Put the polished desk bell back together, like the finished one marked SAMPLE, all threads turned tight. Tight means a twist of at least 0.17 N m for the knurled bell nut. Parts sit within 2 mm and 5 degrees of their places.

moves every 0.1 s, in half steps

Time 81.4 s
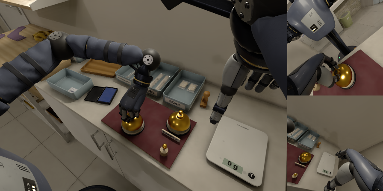C545 R539549298500600500571500571096t515488623i521606624m504606625r487607622l472604602e535541212 L483614339500600500562500578015t515468623i523437625m505437624r490460562l479461556e426557371

Lr500500497l501499498
Lt504463481i497520492m500517492r500500497l500500498
Lt503466484i497517493m499515493l500500498
Lt502470487i497515494m499513494r500499497l500500498
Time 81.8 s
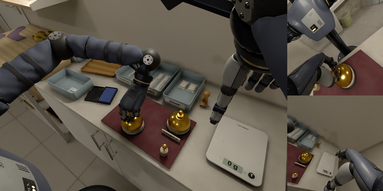C545 R538549298500600500571500571096t515488623i521606624m504606625r487607622l472604602e535541212 L483614339500600500562501578016t515468624i523438625m505438624r490460559l479461553e426557371

Lt502473489i498514495m500512495l500499498
L500502498t502474490m500511496
L500504498500506500500t502477491i499512496m500509496r499499499l500499499
L500504498500518500500l500499499
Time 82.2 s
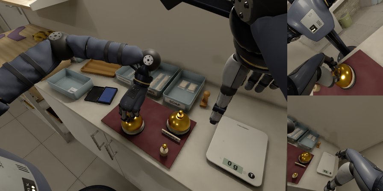C545 R538549298500600500571500571096t515488623i521606624m504606625r487607622l472604602e535541212 L483614338500600500565501576016t516469624i524438625m505438624r490459557l479460551e426557371

L500502498500530500500t502476491i498512496r500499499e515496485
L500502500500534500500t501474489i497513495m500510496r500499499l500499499
L498502500502534500500t500472489i497515495m500511496r500498499l500499500
L498502500502534500500t499471487i497516494m501511495
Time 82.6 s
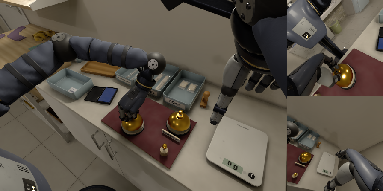C545 R539549298500600500571500571096t515488623i521606624m504606625r487607622l472604602e535541212 L483614338500600500581500559016t519469624i523437625m505439624r490457556l478458551e430557368

L498502500500534500500t498469486i498517493m501511495
L498502502500534500500t496469486e515494485
L498502504500534500500t494470487
L498502504502534500500t493470487
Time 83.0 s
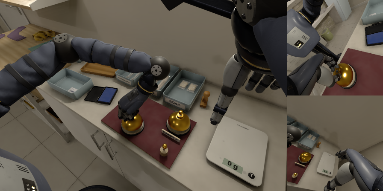C545 R539549297500600500571500571096t515488623i521606624m504606625r487607622l472604602e535541212 L483614338500600499593500537015t519468623i524436625m505440623r490457556l478458551e434556365

L498502504502534500500
L497502506502534500500
L499502506500516500500t494472488m500508496
L499502506500476500500e491496507
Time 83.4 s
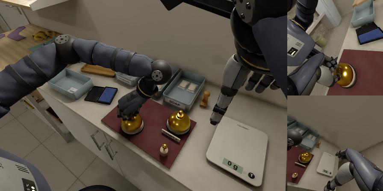C545 R538549297500600500571500571096t515488623i521606624m504606625r487607622l472604602e535541212 L483614338500600499597501524015t519467623i524435625m505440623r490457556l478458551e436556363

L499502506502458500500t493473489
L500502504502474500500
hold
hold
hold
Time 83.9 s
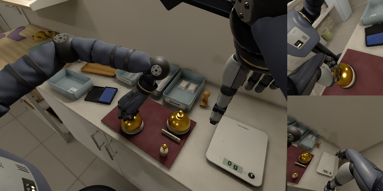C545 R538549298500600500571500571096t515488623i521606624m504606625r487607622l472604602e535541212 L483614338499600500592501540015t515468624i524436625m505439623r490457556l478458551e434556365

Lt498484494i498510497m501506498
Lt500499500i500501500m500501500
Lt500501500i500499500m500499500
Lt500502500i500498500m500497500
Lt499503500i500497500m500496500
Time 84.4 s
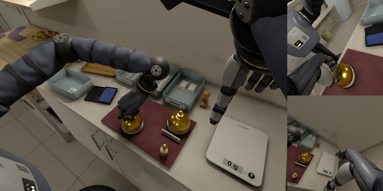C545 R538549298500600500571500571096t515488623i521606624m504606625r487607622l472604602e535541212 L483614338499600500592500540019t515470624i525434625m505437624r490457556l478458551e434556365

Lt500508500i500493500m500492501r500501502l500501501
Lt500516500i500485500m501482501r500502503l501502503
Li499489500m501486501r500502506l501502506
Lr500501504l500500504
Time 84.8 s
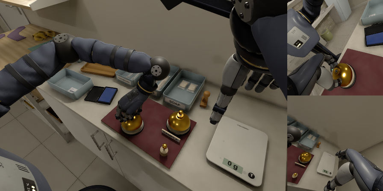C545 R538549298500600500571500571096t515488623i521606624m504606625r487607622l472604602e535541212 L483614338500600500592500540048t515484624i524421625m506421625r490459560l479460554e434556365

Ll500500502
Lr500500502l500500502
hold
L500498500r500500502
Lr500500502l500500501
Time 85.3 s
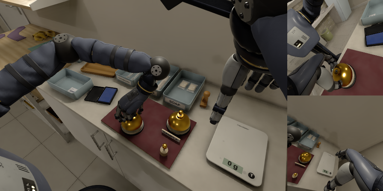C545 R538549298500600500571500571096t515488623i521606624m504606625r487607622l472604602e535541212 L483614338500600500592500540052t515487624i524420625m506420625r490459564l478460558e434556365

L500492500
L500476500r500500502l501500501
L505464492500494500500r500501501
L518464480500482500500r500501501l501501501
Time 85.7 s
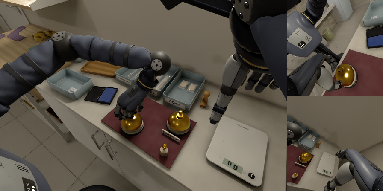C545 R538549298500600500571500571096t515488623i521606624m504606625r487607622l472604602e535541212 L484608337500600500590500543052t515487624i524420625m506420625r490460566l479460559e434554364

L536470463500466500500e518488478
L551478448500450500500e523492472
L562486435500438500500e527496468
L569494428500430498500e526512474
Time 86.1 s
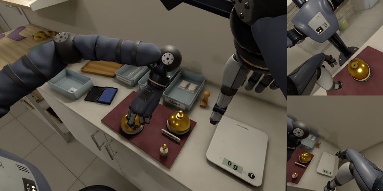C545 R538549298500600500571500571096t515488623i521606624m504606625r487607622l472604602e535541212 L496604325499600500566500575052t515487624i524420625m506420625r490460566l479461560e439553358

L569504428500430498500e524532482
L562512435498436498500e521548490
L553518445498446498500e515548493
L544524458500456498500
